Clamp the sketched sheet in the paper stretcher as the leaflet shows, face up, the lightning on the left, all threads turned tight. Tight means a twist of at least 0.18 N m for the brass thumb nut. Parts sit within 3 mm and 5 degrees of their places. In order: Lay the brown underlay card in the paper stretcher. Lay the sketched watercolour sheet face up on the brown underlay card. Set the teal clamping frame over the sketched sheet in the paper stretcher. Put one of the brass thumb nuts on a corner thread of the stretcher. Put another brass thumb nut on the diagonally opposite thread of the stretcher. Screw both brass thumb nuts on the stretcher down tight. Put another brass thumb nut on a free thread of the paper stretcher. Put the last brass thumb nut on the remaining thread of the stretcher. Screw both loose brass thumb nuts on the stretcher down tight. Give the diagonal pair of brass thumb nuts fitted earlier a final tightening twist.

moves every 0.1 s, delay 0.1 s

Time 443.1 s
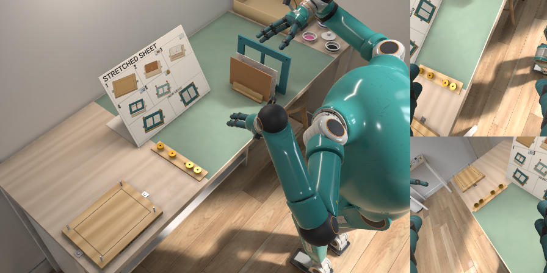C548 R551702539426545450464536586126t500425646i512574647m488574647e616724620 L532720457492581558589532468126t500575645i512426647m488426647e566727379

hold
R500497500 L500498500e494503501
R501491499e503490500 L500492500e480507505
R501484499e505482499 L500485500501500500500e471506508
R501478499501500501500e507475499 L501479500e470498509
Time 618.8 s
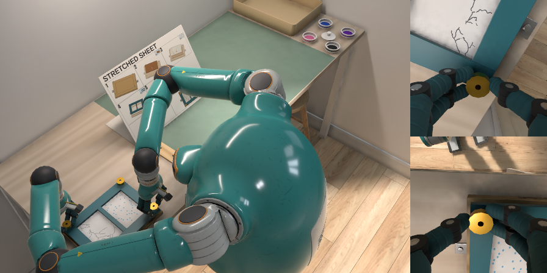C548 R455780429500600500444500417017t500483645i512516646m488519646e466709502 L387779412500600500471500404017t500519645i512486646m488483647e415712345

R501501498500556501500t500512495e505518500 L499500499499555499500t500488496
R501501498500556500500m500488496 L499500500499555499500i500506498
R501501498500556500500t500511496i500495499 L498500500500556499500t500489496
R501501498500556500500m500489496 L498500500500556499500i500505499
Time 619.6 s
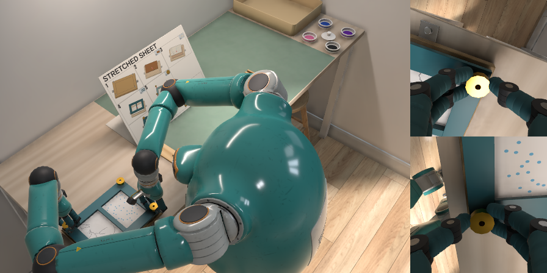C548 R454780427500600501430499572018t500484645i512517646m488520646e470723500 L386779412500600499411500546018t500519645i512486646m488482646e415708346

R500501499500556500500e503511497 L499500501500555500500
R500501499500556500500e501506498 L499500501500556499500
R499501499500556500500e500502499 L499500502499556499500
R500501499500555500500e501502499 L500500502499555500500
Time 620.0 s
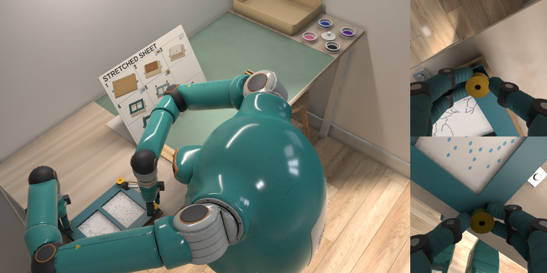C548 R453780428500600500496500600018t500484645i512517646m488520646e472728500 L386780413500600500464500593017t500519645i512485646m488482647e414707346

R500501500500556501500e500500500 L500500501500555500500
R500501500500557501500e501501501 L500500501500556499500
R500501500499556500500e501501501 L500500501500555499500
R500501500499556500500e502502501 L501500501500556499500
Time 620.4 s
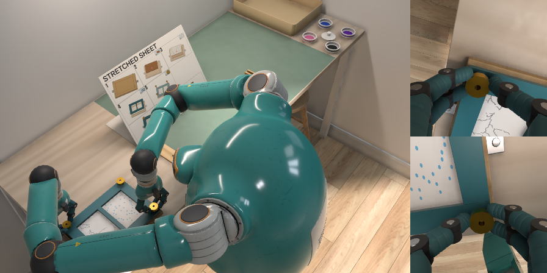C548 R453780428500600501571500570018t500484645i512517646m488520646e472728500 L386780413500600500544500590017t500519645i512486646m488482647e414705347

R501501500500556500500e501501501 L501500501500556500500
R501501500500555501500e501502501 L501500501500555500500
R501501500500555501500e501501501 L501500500499555499500
R501501500499556500500e501502501 L501501500499556499500
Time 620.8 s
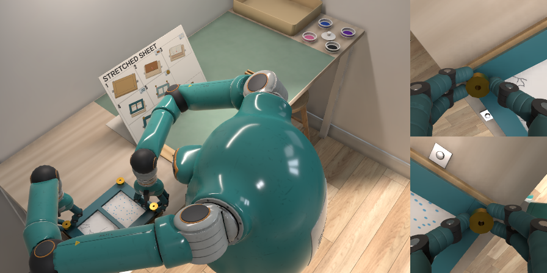C548 R453780429500600501600500494018t500483646i512517646m488520646e472728500 L386780413499600500596500528017t500519645i512486646m488482647e414704347

R501501500499556500500e501500501 L501501500500556499500
R502501500500556501500t500508497i500496499m500492498e501502500 L501500500500556499500t500492497i500503498m500508497
R502501500500556501500t500503499i500499500m500498499 L501500499499556499500t500497499i500501499m500503499
R502502500500548500500t500499500i500501500m500501500 L501501499499547499500t500501500i500499500m500499500
